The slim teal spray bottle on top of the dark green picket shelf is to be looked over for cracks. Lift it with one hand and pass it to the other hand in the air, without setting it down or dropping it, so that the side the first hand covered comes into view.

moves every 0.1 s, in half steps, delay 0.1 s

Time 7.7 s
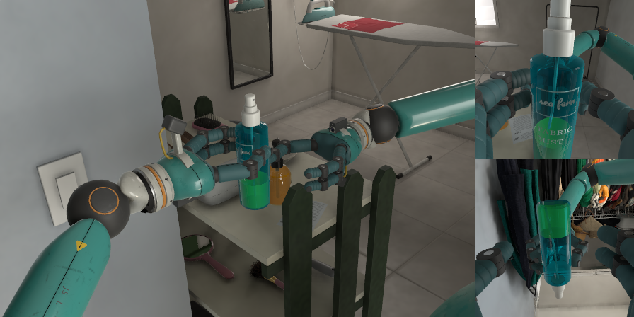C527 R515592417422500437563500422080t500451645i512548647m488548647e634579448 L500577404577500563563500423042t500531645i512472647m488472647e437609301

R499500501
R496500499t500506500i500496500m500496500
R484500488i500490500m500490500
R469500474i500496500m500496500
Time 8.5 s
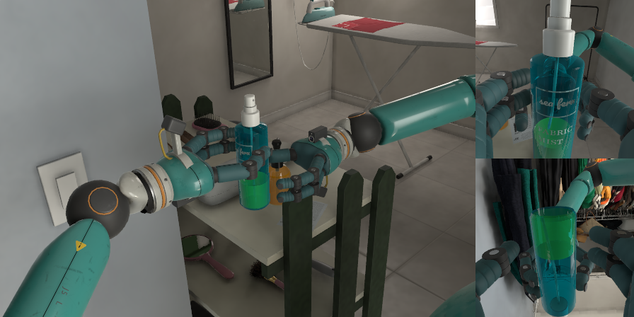C527 R504592408423500437563500423064t500458645i512539647m488539647e624579451 L499577404578500563563500422042t500531645i512472647m488472647e437609301

R490500491t500505500i500495500m500495500
Rt500505500i500495500m500495500
R500500500t500505500i500495500m500495500
Rt500505500i500495500m500495500
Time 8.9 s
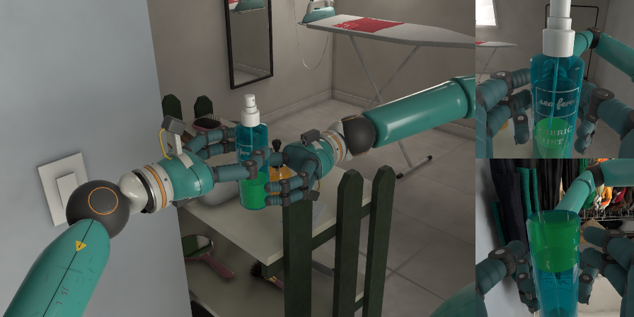C527 R502592406423500437563500423053t500464645i512534647m488534647e620580452 L499577404578500563563500422042t500531645i512472647m488472647e437609301

Rt500505500i500494500m500494500
Rt500505500i500494500m500494500
Rt500505500i500494500m500498500
Rt500503499i500497499m500497499
Rt500508498i500494498m500493498
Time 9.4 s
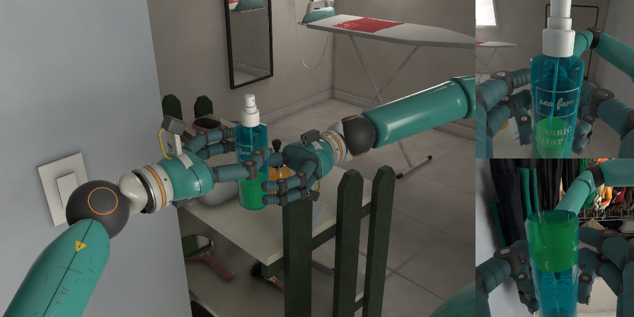C527 R502592406423500437563500423044t500468646i512529647m488529647e620580452 L499577404578500563563500422042t500531645i512472647m488472647e437609301

Rt500513497i500490497m500489497
hold
Rt500514496i500489497m500489497
Lt500490498i500508498m500508498
Lt500497499i500503499m500503499
Rt500513497 Lt500501500i500499500m500499500
Lt500502500i500498500m500498500
Lt500503500i500497500m500497500
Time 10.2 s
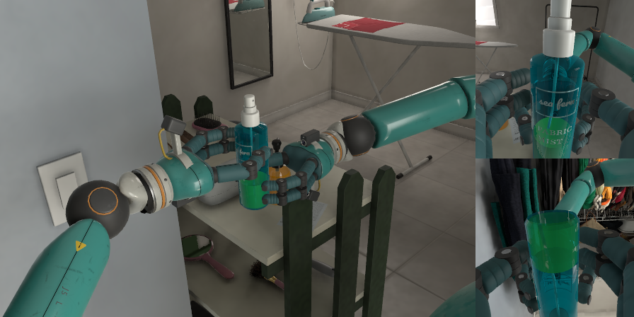C527 R502592406423500437563500423042t500469645i512528647m488529647e620580452 L499577404578500563563500422045t500532645i512470647m488470647e437609301

Lt500504500i500496500m500496500
Lt500505500i500494500m500494500
Lt500503500
hold
hold
